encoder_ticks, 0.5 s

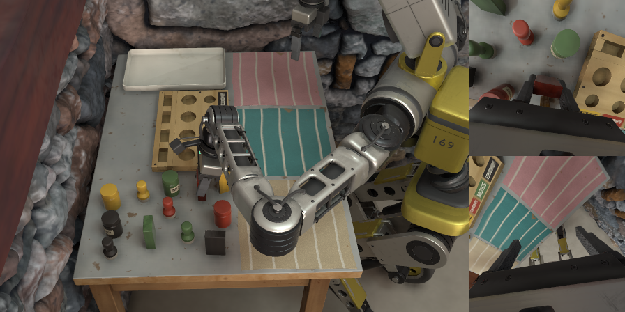R joints 147 20 -122 108 -40 73 -115, 345 -61 197, 0 0 -100, 0 -100 0, 110. L joints 105 82 -105 124 77 -86 79, 383 372 43, 21 16 -97, 60 -80 0, 43. Torso joints 234. Base. Camera -120 994 1004, 37 -57 -74, -84 -54 0
3723,2278,663,3281,1597,2883,737,110,3247,2980,851,3454,2923,1069,2947,43,234,0,0,2048

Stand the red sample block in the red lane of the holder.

3723,2278,663,3280,1597,2883,736,110,3310,2957,865,3435,2977,1014,2937,30,235,0,0,2048
